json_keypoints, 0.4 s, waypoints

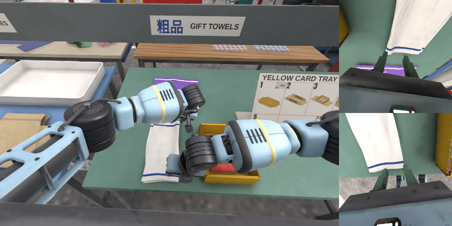R 343 -11 853, 11 25 -96, 2 -97 -25, 42. L 585 -4 855, 29 24 -93, -2 97 24, 43. Base. Camera 144 4 1395, 66 3 -75, 5 -100 0
{"right": {"points": [330.0, -40.7, 969.1, 341.9, 18.9, 861.1, 343.3, -40.9, 845.9]}, "left": {"points": [550.1, -32.4, 965.9, 583.8, 26.4, 862.0, 585.3, -34.4, 847.0]}, "base": [0.0, 0.0, 0.000]}

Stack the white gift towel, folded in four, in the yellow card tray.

{"right": {"points": [330.2, -49.0, 1010.3, 336.1, 10.3, 901.0, 345.8, -54.2, 886.8]}, "left": {"points": [545.8, -28.2, 1003.1, 566.8, 25.8, 893.4, 576.5, -35.3, 883.1]}, "base": [-0.2, 0.0, 0.000]}
